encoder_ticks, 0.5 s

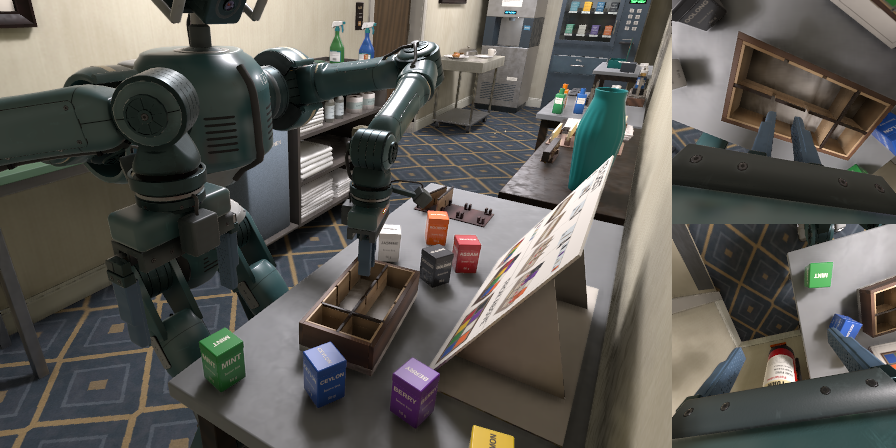R joints 125 76 -111 113 -78 99 -144, 382 -367 220, 1 0 -100, 0 100 0, 110. L joints 104 12 -110 99 -79 71 99, 405 -8 98, 0 0 -100, 27 -96 0, 22. Torso joints 355. Base. Camera 732 -622 516, -48 76 -44, 84 55 2
3467,2915,789,3332,1163,3171,410,110,3230,2183,799,3174,1153,2861,3171,22,355,0,0,2048

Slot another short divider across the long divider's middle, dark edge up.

3467,2915,789,3332,1162,3171,411,110,3295,2469,715,3369,1117,2844,3333,22,355,0,0,2048
